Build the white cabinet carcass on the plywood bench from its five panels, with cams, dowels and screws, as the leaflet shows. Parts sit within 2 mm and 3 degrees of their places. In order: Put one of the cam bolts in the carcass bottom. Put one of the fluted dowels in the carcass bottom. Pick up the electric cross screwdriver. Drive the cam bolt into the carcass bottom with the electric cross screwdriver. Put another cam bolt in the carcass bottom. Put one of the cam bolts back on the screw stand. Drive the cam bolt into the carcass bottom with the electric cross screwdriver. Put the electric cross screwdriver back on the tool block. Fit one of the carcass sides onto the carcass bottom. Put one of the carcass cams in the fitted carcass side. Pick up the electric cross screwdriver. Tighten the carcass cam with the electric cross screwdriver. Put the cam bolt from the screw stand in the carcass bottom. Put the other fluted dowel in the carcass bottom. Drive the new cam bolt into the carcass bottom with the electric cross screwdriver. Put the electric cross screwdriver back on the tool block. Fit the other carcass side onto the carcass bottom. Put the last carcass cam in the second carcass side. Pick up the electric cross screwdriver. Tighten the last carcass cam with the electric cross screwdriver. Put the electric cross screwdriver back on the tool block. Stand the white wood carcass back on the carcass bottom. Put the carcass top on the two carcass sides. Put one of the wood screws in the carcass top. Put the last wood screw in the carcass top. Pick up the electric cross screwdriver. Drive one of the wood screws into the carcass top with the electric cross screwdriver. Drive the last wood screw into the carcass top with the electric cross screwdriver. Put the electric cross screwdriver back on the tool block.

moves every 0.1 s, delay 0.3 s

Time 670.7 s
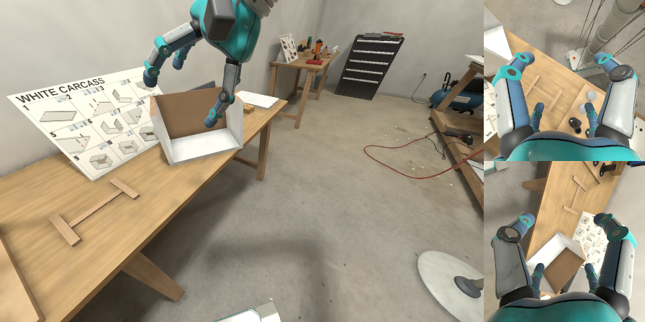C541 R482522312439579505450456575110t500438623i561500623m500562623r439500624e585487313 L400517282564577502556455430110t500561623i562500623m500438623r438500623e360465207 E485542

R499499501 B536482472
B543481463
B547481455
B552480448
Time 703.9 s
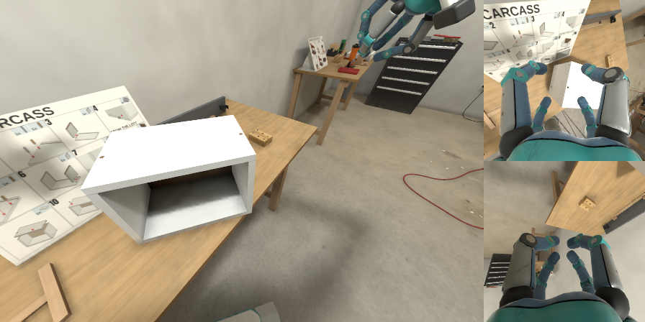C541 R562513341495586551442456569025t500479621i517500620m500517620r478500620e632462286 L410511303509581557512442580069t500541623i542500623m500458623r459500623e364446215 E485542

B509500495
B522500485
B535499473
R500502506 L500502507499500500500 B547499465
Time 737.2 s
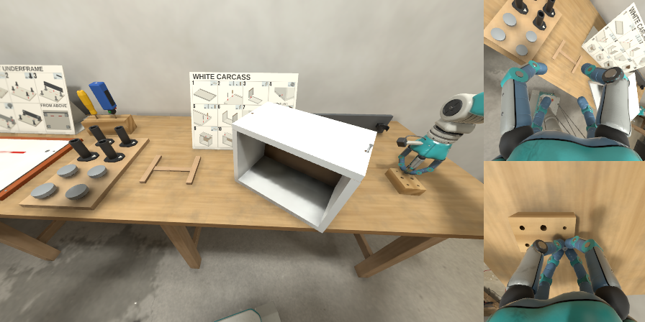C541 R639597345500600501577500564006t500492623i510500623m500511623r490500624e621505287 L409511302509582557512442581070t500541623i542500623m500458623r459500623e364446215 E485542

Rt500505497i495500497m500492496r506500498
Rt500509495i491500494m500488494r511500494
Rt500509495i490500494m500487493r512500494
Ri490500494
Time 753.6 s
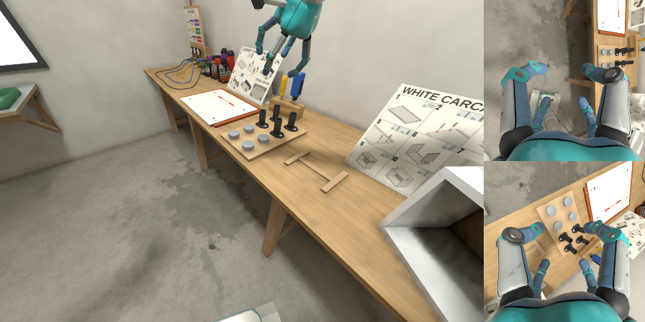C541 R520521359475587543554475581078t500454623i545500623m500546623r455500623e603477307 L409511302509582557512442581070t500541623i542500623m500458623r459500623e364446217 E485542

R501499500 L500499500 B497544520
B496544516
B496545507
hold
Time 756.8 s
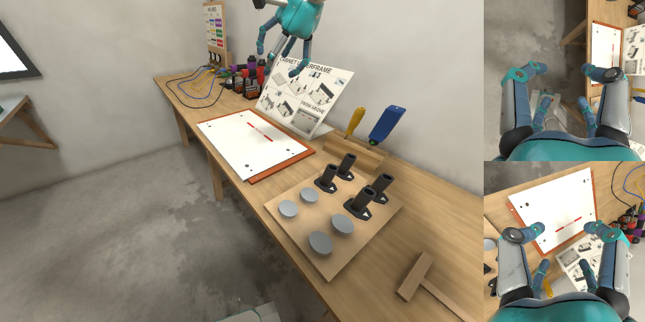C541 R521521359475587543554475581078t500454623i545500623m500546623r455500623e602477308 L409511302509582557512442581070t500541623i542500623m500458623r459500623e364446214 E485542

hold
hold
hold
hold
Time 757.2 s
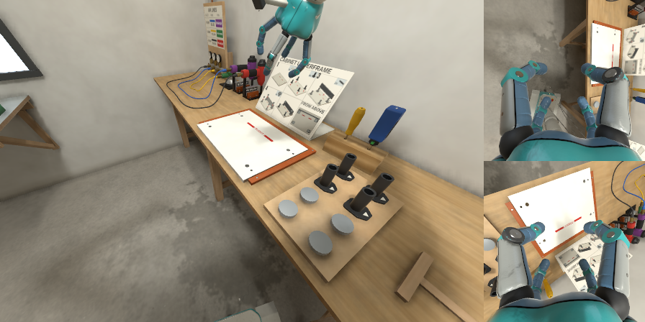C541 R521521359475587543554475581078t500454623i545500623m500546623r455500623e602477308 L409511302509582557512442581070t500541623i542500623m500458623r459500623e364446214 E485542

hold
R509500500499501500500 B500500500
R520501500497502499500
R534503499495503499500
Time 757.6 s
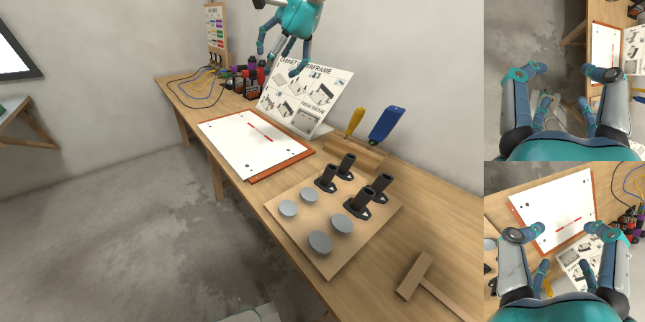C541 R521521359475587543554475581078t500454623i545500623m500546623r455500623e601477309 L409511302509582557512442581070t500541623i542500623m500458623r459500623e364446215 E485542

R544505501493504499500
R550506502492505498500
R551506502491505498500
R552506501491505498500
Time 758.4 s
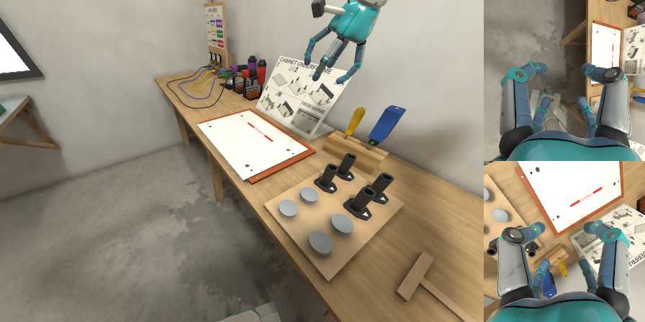C541 R554526361483594529562488577078t500454623i545500623m500546623r455500623e618475300 L409511302509582557512442581070t500541623i542500623m500458623r459500623e364446215 E485542

R551507501492506497500
R553506501492506497500
R552506501493505496500
R551506501493505496500
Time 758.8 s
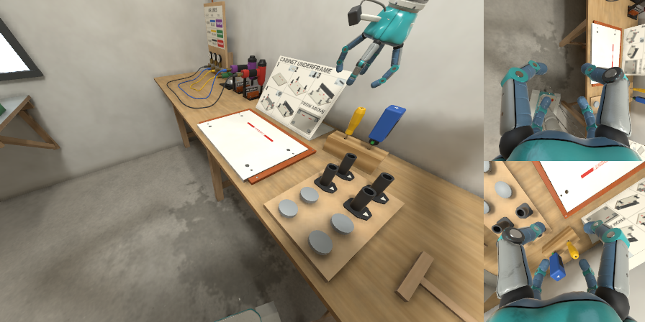C541 R576530361489598518568494573078t500454623i545500623m500546623r455500623e625472294 L409511302509582557512442581070t500541623i542500623m500458623r459500623e364446215 E485542

R551507501493506496500
R547510501493506496500
R540513501494504497500e496503504
R525514500496502498500
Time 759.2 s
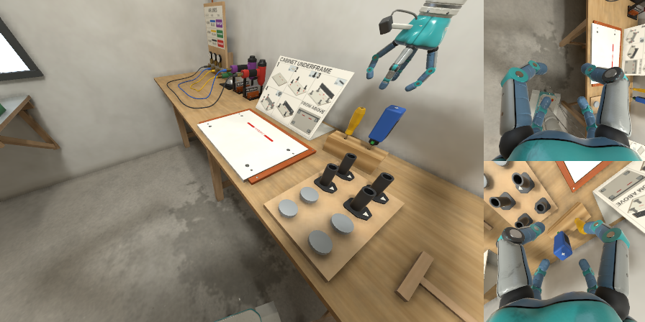C541 R599533362495600508573498568078t500454623i545500623m500546623r455500623e628471291 L409511302509582557512442581070t500541623i542500623m500458623r459500623e364446215 E485542

R512512500499502498500
R505508499500501499500
hold
R500498500500500500500
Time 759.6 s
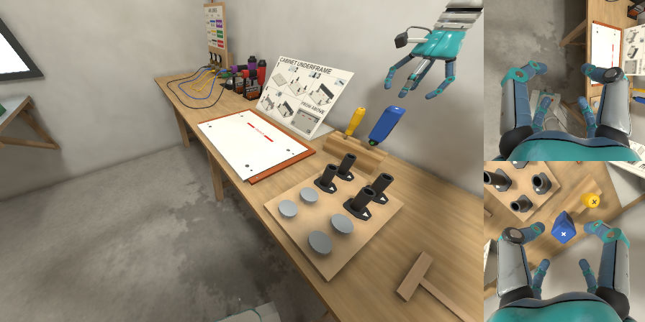C541 R613539363499600500577501564078t500454623i545500623m500546623r455500623e627473292 L409511302509582557512442581070t500541623i542500623m500458623r459500623e364446215 E485542

hold
hold
R499503499
R499507498500501500500
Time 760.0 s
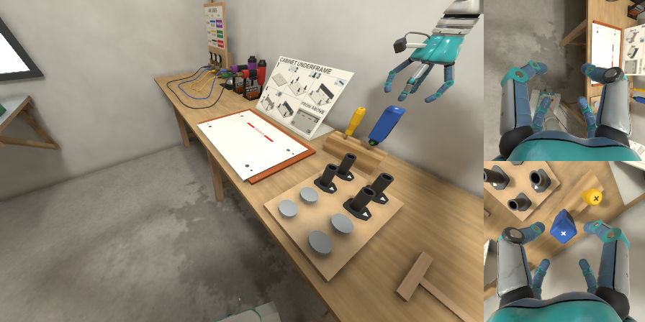C541 R614541363500600500577500563078t500454623i545500623m500546623r455500623e626474292 L409511302509582557512442581070t500541623i542500623m500458623r459500623e364446215 E485542

R499512498
R499515498500501500500
R499517498
R499515499
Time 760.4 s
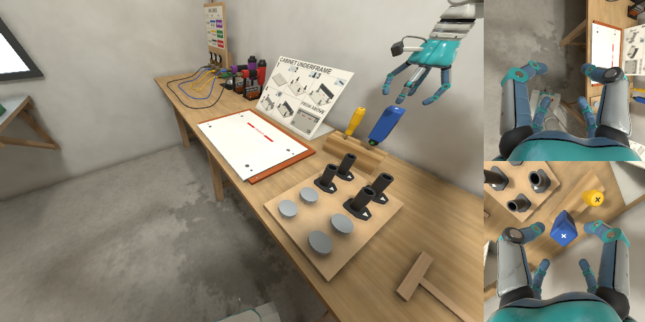C541 R614543363500600500578500563078t500454623i545500623m500546623r455500623e626475293 L409511302509582557512442581070t500541623i542500623m500458623r459500623e364446215 E485542

R500511499
R501507499
R500503499
hold
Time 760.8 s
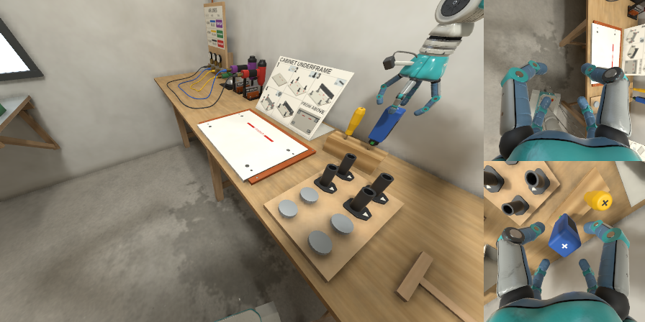C541 R613550363500600500578500562078t500454623i545500623m500546623r455500623e625479293 L409511302509582557512442581070t500541623i542500623m500458623r459500623e364446215 E485542

hold
hold
R500504499t500505500i495500500m500495500r505500500
R501510499
R501516499t500505500i495500500m500495500r505500500
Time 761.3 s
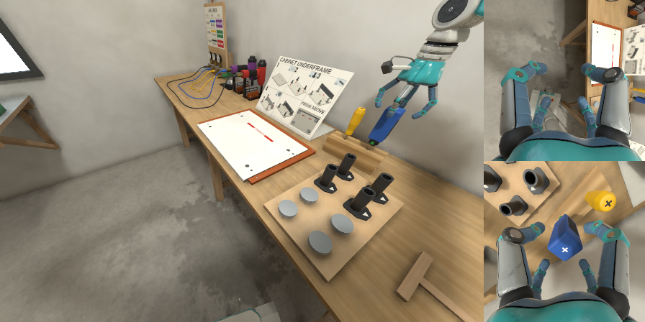C541 R613552362500600500578500562078t500454623i545500623m500546623r455500623e625480293 L409511302509582557512442581070t500541623i542500623m500458623r459500623e364446215 E485542

R500519500t500505500i495500500m500495500r505500500
R500517499t500511498i484500497m500485497r515500497
R500512499t500502500i497500500m500497500r503500500
R501505500i501500500
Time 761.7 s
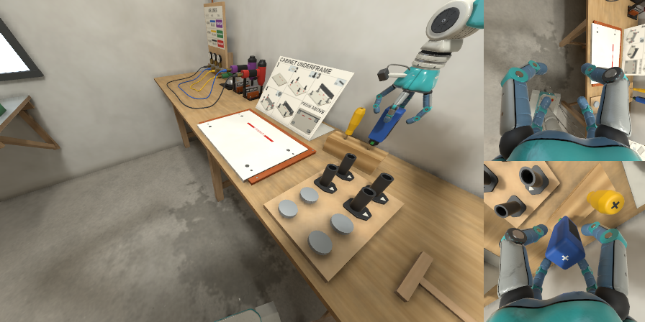C541 R614558362500600500578500562068t500459623i541500623m500541623r459500623e624483293 L409511302509582557512442581070t500541623i542500623m500458623r459500623e364446215 E485542

R500501499
hold
hold
Rt500504500i496500500m500496500r504500500
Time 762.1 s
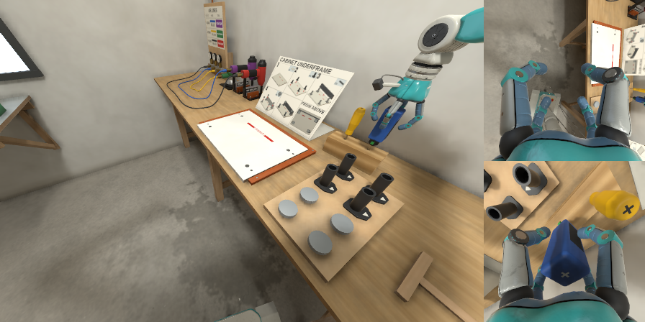C541 R613562363500600500578500562060t500463623i536500623m500536623r464500623e622486294 L409511302509582557512442581070t500541623i542500623m500458623r459500623e364446215 E485542

Rt500505500m500495500
Rt500505500i495500500r505500500
Rt500505500i495500500m500495500r505500500
Rt500505500i496500500m500495500r504500500
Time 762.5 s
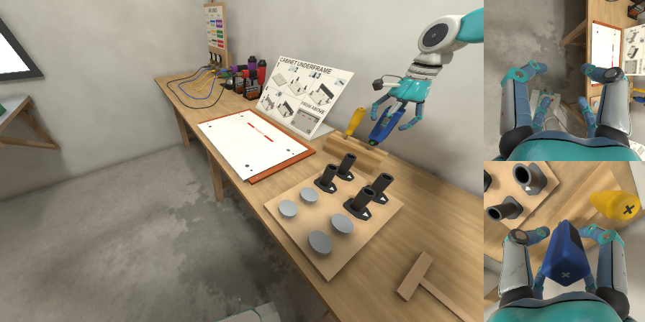C541 R613562362500600500578500562058t500464623i536500623m500536623r465500623e622486294 L409511302509582557512442581070t500541623i542500623m500458623r459500623e364446215 E485542

Rt500505500i496500500r504500500
Rt500505500i496500500m500495500r504500500
Rt500505500i496500500m500495500r504500500
Rt500505500i496500500r504500500
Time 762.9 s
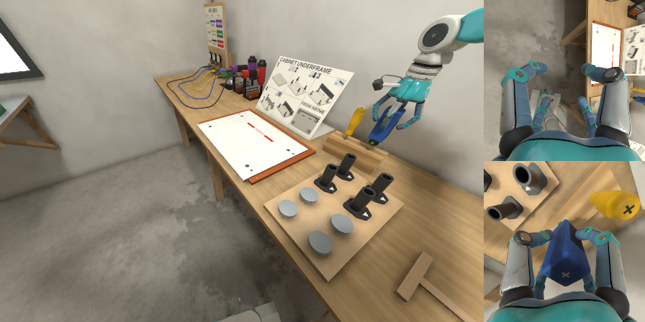C541 R613562362500600500578500562046t500470623i531500623m500530623r470500623e622486294 L409511302509582557512442581070t500541623i542500623m500458623r459500623e364446215 E485542

Rt500501500i501500500m500501500r504500500
Rt500499500m500501500r504500500
Rr505500500
Rt500510497i487500496m500487496r511500496
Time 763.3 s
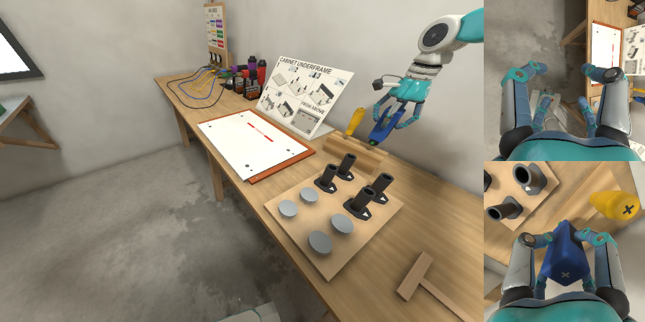C541 R613562362500600500578500562039t500475624i528500623m500527623r474500623e622486294 L409511302509582557512442581070t500541623i542500623m500458623r459500623e364446215 E485542

Rt500524488i467500484m500468483r529500483
Rt500529483i460500476m500461475r536500475
Rt500531479i458500470m500458469r539500469
Rt500530480m500459470r538500470
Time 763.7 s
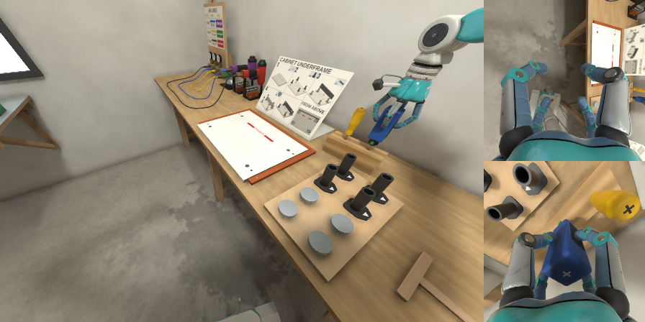C541 R613562362500600500578500562038t500476623i528500623m500527623r477500623e622486294 L409511302509582557512442581070t500541623i542500623m500458623r459500623e364446215 E485542

Rt500530481i458500471
Rr538500471
hold
hold
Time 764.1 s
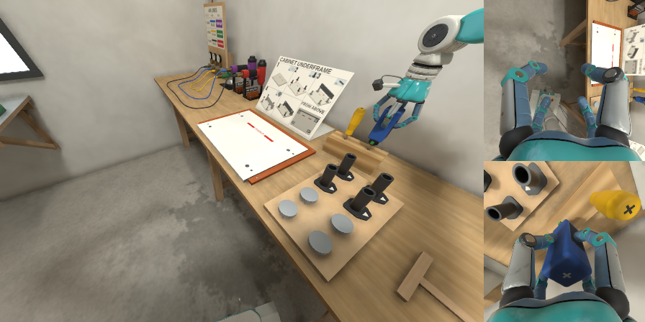C541 R613563362500600500578500562035t500477622i527500622m500526622r479500622e622486294 L409511302509582557512442581070t500541623i542500623m500458623r459500623e364446215 E485542

hold
R501497500
hold
R500497499
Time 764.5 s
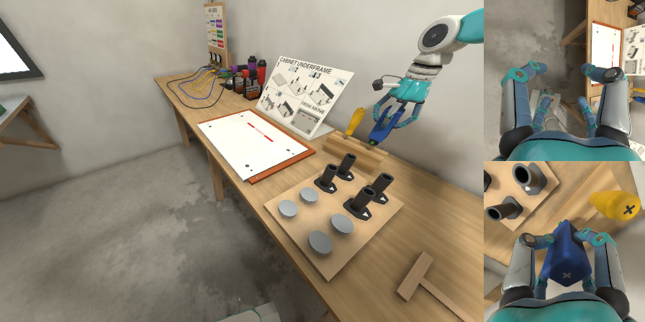C541 R613563362500600500578500562035t500477622i527500622m500526622r479500622e622486294 L409511302509582557512442581070t500541623i542500623m500458623r459500623e364446215 E485542

hold
hold
R500493499
R500487499
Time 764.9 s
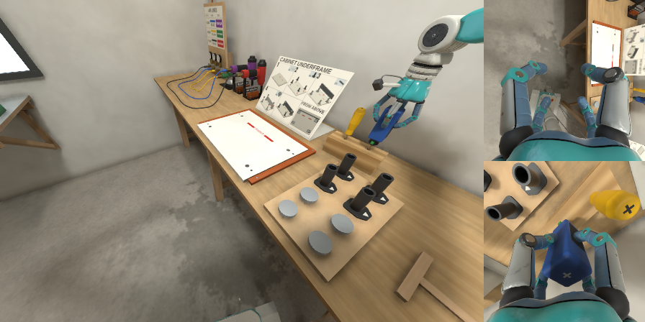C541 R613562362500600500578500562035t500477622i527500622m500526622r479500622e622486294 L409511302509582557512442581070t500541623i542500623m500458623r459500623e364446215 E485542

R500480499
R500473499t500531479i457500468m499457467r540500468
R500467499t500534475i453500461m500454461r543500462
R499464499t500537471i451500455m500452455r545500456
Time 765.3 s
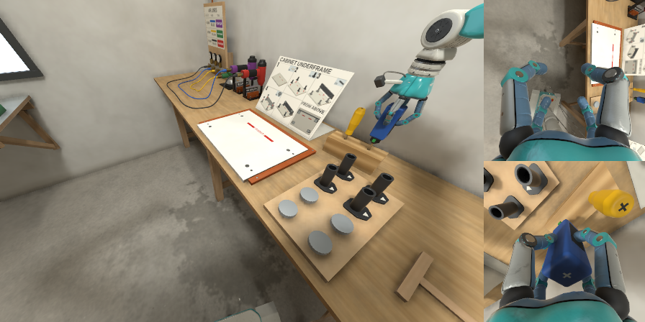C541 R613560362500600500578500562035t500477622i527500622m500526622r479500622e623485294 L409511302509582557512442581070t500541623i542500623m500458623r459500623e364446215 E485542

R499459499t500538469i450500452m500451452r546500453e506478497
R496454498501501500500
R488454495504501500500
R478457492507500500500
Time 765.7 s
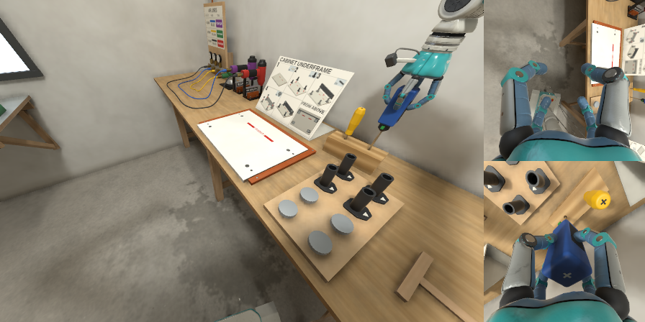C541 R613546362500600500578500562035t500477622i527500622m500525622r479500622e626479292 L409511302509582557512442581070t500541623i542500623m500458623r459500623e364446215 E485542

R470460489509500500500
R464461488510500500500
R461462487511500500500
R461463487511500501500
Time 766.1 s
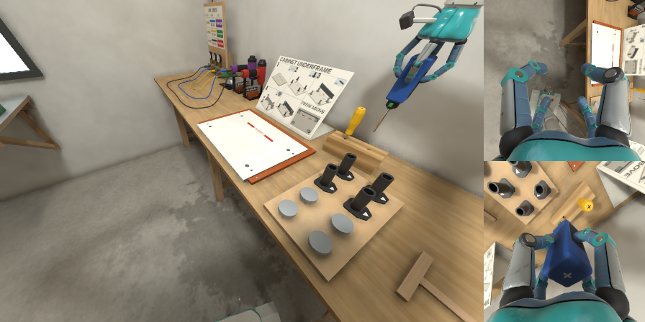C541 R607527360500600507579495561035t500478622i527500622m500525622r479500622e630468289 L409511302509582557512442581070t500541623i542500623m500458623r459500623e364446215 E485542

R461463487511500501500
R461463487511500500500
R462465487511500500500
R464466487510499500500e495488504
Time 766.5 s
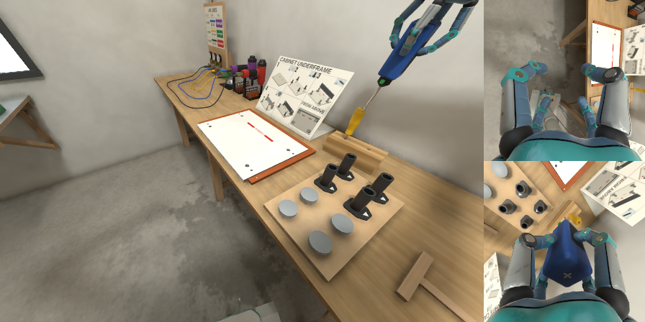C541 R590512355500597524579485560035t500478622i527500622m500525622r479500622e633461284 L409511302509582557512442581070t500541623i542500623m500458623r459500623e364446215 E485542

R472473490508499500500e495492505
R482481493505500501500e496496504
R491490496503500501500
R498495498501500500500
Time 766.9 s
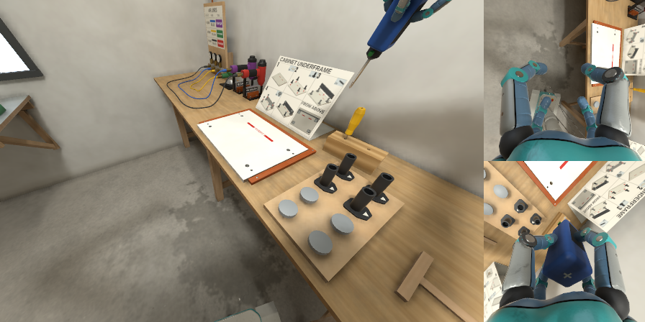C541 R574498350500592539578476557035t500477622i527500622m500525622r479500622e632457285 L409511302509582557512442581070t500541623i542500623m500458623r459500623e364446215 E485542

hold
hold
hold
hold
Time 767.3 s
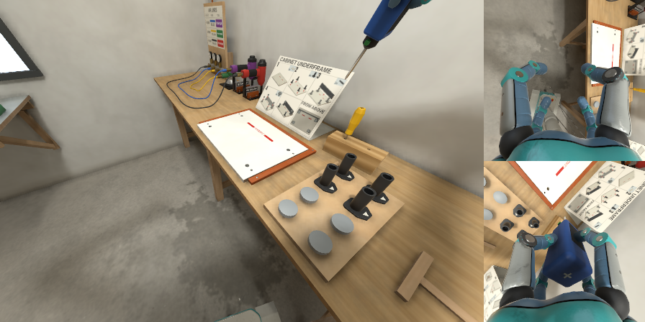C541 R571494349500591542579474556035t500478622i527500622m500525622r479500622e631455286 L409511302509582557512442581070t500541623i542500623m500458623r459500623e364446215 E485542

hold
R500499498
hold
R500498499
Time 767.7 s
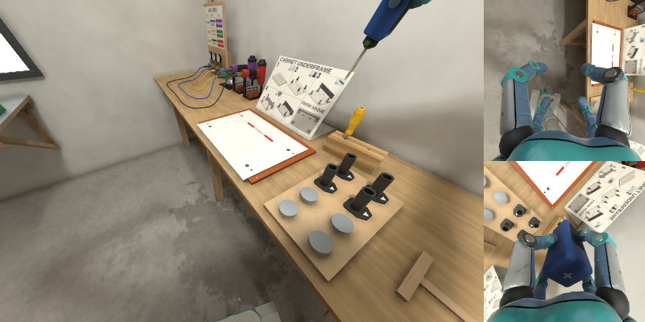C541 R571494349500591542579474556035t500478622i527500622m500525622r479500622e631455286 L409511302509582557512442581070t500541623i542500623m500458623r459500623e364446215 E485542

hold
Ri451501452m499451452r545501454
B497500498
B487500493
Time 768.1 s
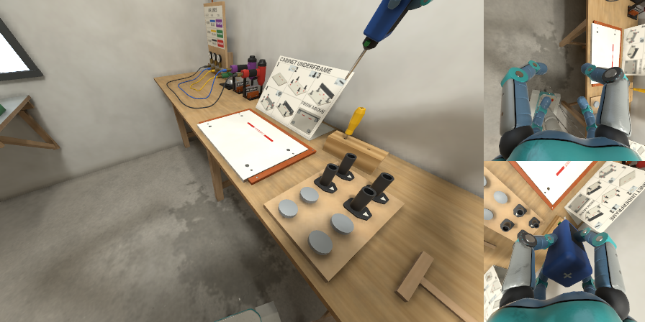C541 R571495349500591542579474556035t500478622i527500622m500525622r479500622e631456286 L409511302509582557512442581070t500541623i542500623m500458623r459500623e364446215 E485542

Ri451501452m499451451r546501454 B474500484
B461501476
R503495492 L502496494 B451500469
B445500466
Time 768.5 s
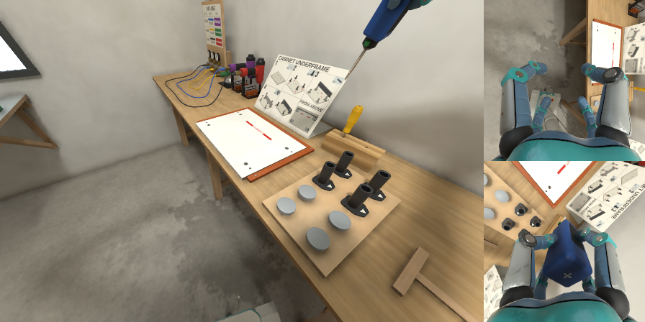C542 R571495349500591542579474556035t500478622i527500622m500525622r479500622e631455287 L409511302509582556512443581070t500541623i542500623m500458623r459500623e364446214 E485542

B441500458
B441500457
L500499500 B445499457
B452498458
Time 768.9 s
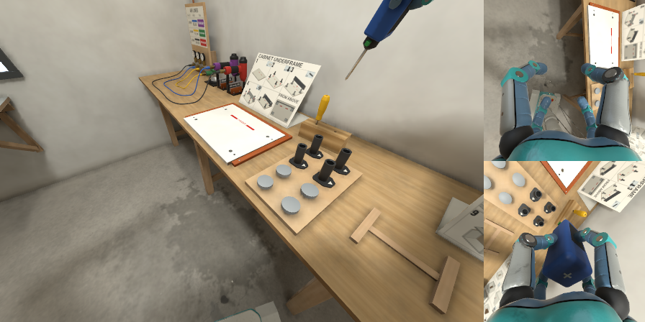C541 R571495349500591542579474556035t500477622i527500622m500525622r479500622e629456291 L409511302509582557512442581070t500541623i542500623m500458623r459500623e363446216 E485542

B462498460
B476498464
B488498471
B497499478
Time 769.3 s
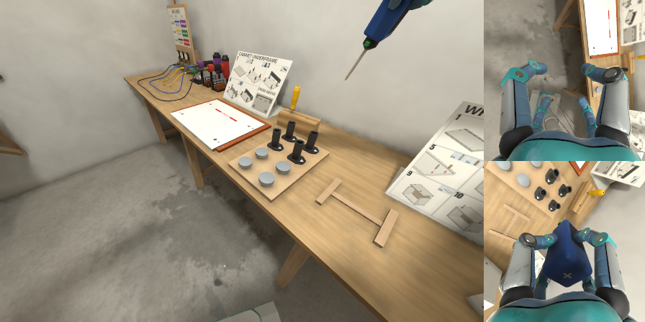C541 R571494349500591542579474556035t500477622i527500622m500525622r479500622e630456290 L409511302509582557512442581070t500541623i542500623m500458623r459500623e363446217 E485542

L499500500 B500499480
L499499498 B500498477
B500497471
Ri451501452m499451451r546501454 B501496463
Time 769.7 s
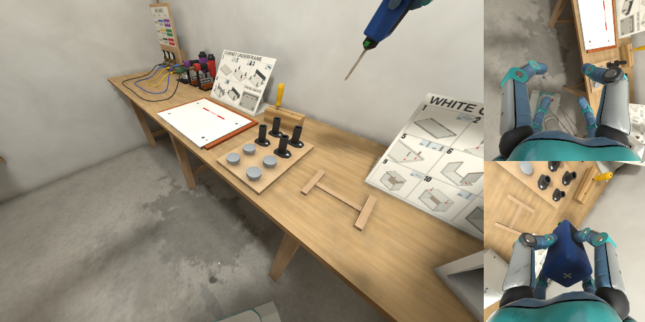C541 R571495349500591542579474556035t500477622i527500622m500525622r479500622e630456287 L409511302509582557512442581070t500541623i542500623m500458623r459500623e364446214 E485542

Rt500537470i451501452m499451451r546501454 L501498500 B501495455
Ri451501452m499451451r546501454 B501494449
R500498500i451501452m499451451r546501454 B501493441
Ri451501452m499451451r546501454 B501491437
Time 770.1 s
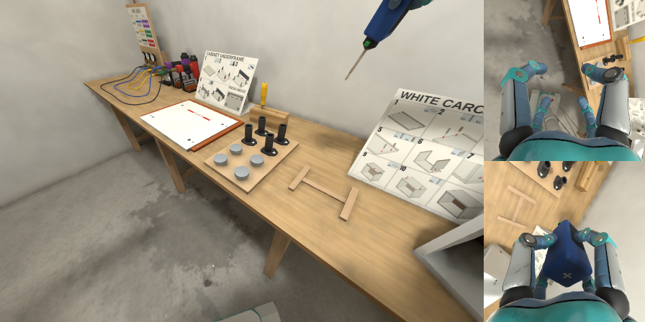C541 R571495349500591542579474556035t500477622i527500622m500525622r479500622e630456289 L409511302509582557512442581070t500541623i542500623m500458623r459500623e364446213 E485542

R501497498i451501452m499451451r546501454 B501489432
Ri451501452m499451451r546501454 L501499500 B501487429
Ri451501452m499451451r546501454 B501485427
Ri451501452m499451451r546501454 B500483424
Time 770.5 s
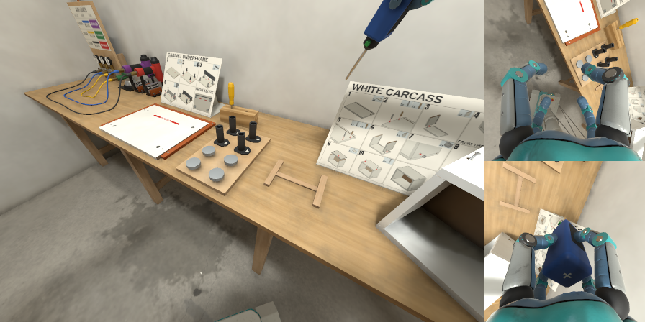C541 R571495349500591542579474556035t500477622i527500622m500525622r479500622e629456290 L409511302509582557512442581070t500541623i542500623m500458623r459500623e364446211 E485542

Ri451501452m499451451r546501454 B500480425
R500498499i451501452m499451451r546501454 B500477424
Ri451501452m499451450r546501454 B500475426
Ri451501452m499451450r546501454 B499473429
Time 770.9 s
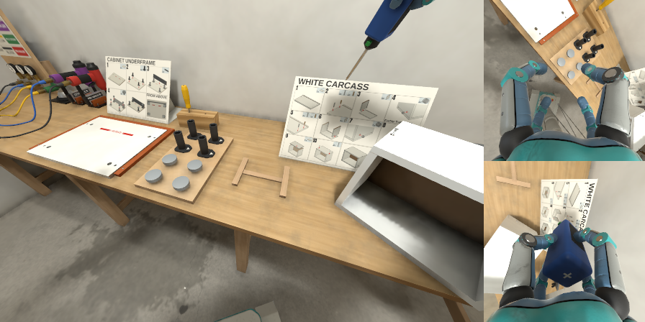C541 R571495349500591542579474556035t500477622i527500622m500525622r479500622e629455289 L409511303509582557512442581070t500541623i542500623m500458623r459500623e364446211 E485542

Ri451501452m499451450r546501454 B499470429
Ri451501452m499451451r546501454 B499467432
Ri451501452m499451451r546501454 B499465440
Ri451501452m499451451r546501454 B498463445
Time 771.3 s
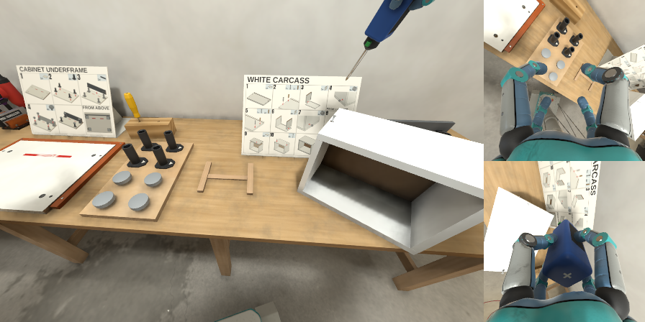C541 R572495349500591542579474556035t500477622i527500622m500525622r479500622e629455289 L409511303509582557512442581070t500541623i542500623m500458623r459500623e364446211 E485542

Ri451501452m499451450r546501454 B498461452
Ri451501452m499451450r546501454 B498458459
Ri451501452m499451450r546501454 B497456465
Ri451501452m499451450r546501454 B496454473
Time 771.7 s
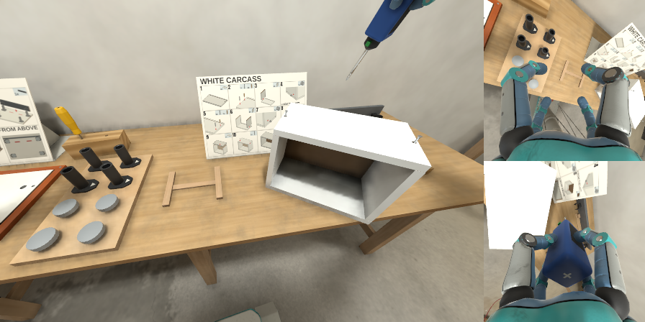C541 R572495349500591542579474556035t500477622i527500622m500525622r479500622e630455288 L409511303509582557512442581070t500541623i542500623m500458623r459500623e364446212 E485542

R498497498i451501452m499451450r546501454 B496453472
Ri451501452m499451450r546501454 B496453469
Ri451501452m499451450r546501454 B498451477
Ri451501452m498451450r546501454 L500499499 B499451482
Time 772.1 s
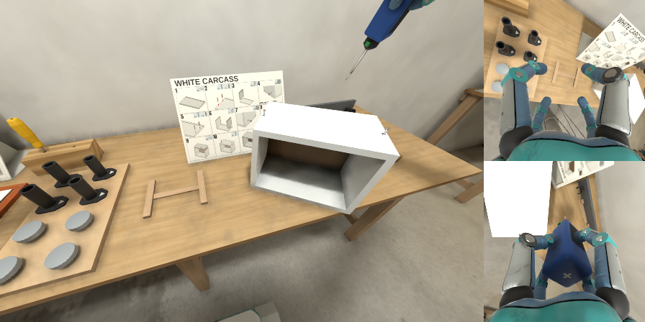C542 R571495349500591542579474556035t500477622i527500622m500525622r479500622e631455286 L409511302509582557512443581070t500541623i542500623m500458623r459500623e364446213 E485542

Ri451501452m498451450r546502454
R498498500i451501452m498451450r546502454
Ri451501452m498451450r546502454
Ri451501452m498451450r546502454
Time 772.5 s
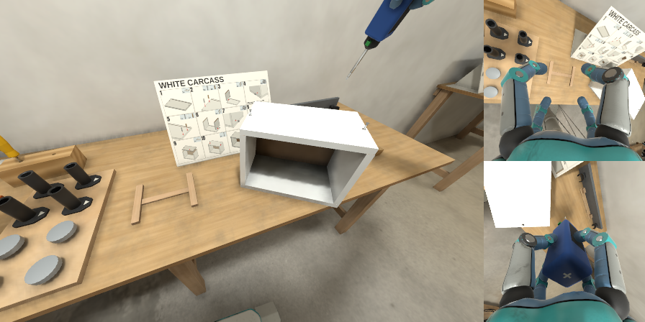C541 R572495349500591542579474556035t500477622i527500622m500525622r479500622e631455285 L409511302509582557512442581070t500541623i542500623m500458623r459500623e364446215 E485542

Ri451501452m498451450r546502454
Ri451502452m498451450r546502454
Rt500537471i451502452m498451450r546502454
Ri451502452m498451450r546502454
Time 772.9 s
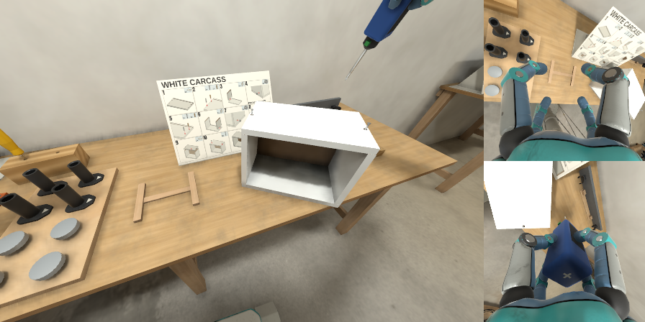C541 R571495349500591542579474556035t500477622i527500622m500525622r479500622e631456286 L409511302509582557512442581070t500541623i542500623m500458623r459500623e364446215 E485542

Ri451502452m498451450r546502454
Ri451502452m498451450r546502454 B500500500
R499497498498500500500i451502452m498451450r546502454
R500494493495501500500i451502452m498451450r546502454
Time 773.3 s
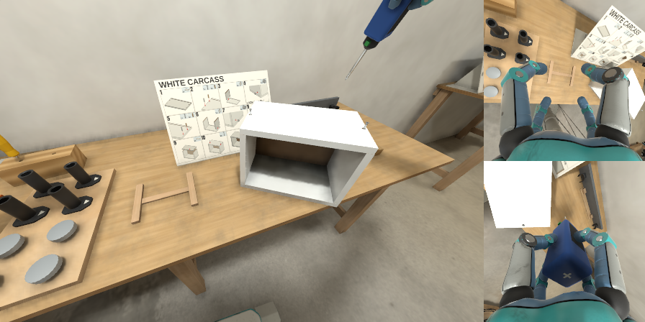C541 R571495349500591542579474556035t500477622i527500622m500525622r479500622e631456286 L409511302509582557512442581070t500541623i542500623m500458623r459500623e364446215 E485542

R489490492490500501500i451502452m498451450r546502454 L497499497500499500500
R484486489484501501500i451502452m498451450r546502454 L496500497
R487484482481502500500i451502452m498451450r546502454
R492486478480502500500i451502452m498451450r546502454 L502498498
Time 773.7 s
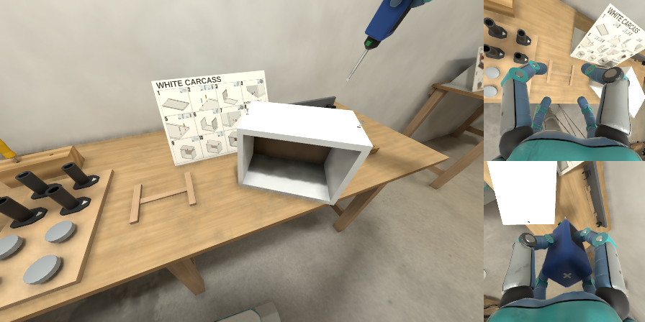C541 R570494348500593537579478557035t500477622i527500622m500525622r479500622e630455286 L409511302509582557512442581070t500541623i542500623m500458623r459500623e364446215 E485542

R495495482483502501500i451502452m498451450r546502454 L504498500
R496508488488502501500i451502452m498451450r546502454 L503498502500501500500
R497515494493501500500i451502452m498451449r546502453
R499516497i451502452m498451449r546502453
